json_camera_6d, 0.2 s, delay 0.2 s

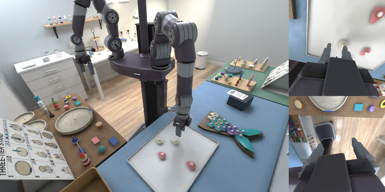R -403 -172 964, 8 81 58, -83 -27 49, 94. L 200 197 753, 8 81 58, -60 50 -62, 38. Base. Camera 1489, -8 -81 -58
{"right": {"position": [-0.403, -0.172, 0.964], "rotation": [-0.554, 0.521, -0.650, -0.829, -0.272, 0.489], "gripper": 0.094}, "left": {"position": [0.200, 0.197, 0.753], "rotation": [0.797, 0.293, -0.529, -0.598, 0.505, -0.622], "gripper": 0.038}, "base": [0.000, 0.000, 0.000]}

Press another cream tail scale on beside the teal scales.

{"right": {"position": [-0.403, -0.172, 0.964], "rotation": [-0.554, 0.520, -0.650, -0.829, -0.271, 0.489], "gripper": 0.094}, "left": {"position": [0.172, 0.219, 0.747], "rotation": [0.813, 0.286, -0.508, -0.578, 0.507, -0.639], "gripper": 0.038}, "base": [0.000, 0.000, -0.001]}
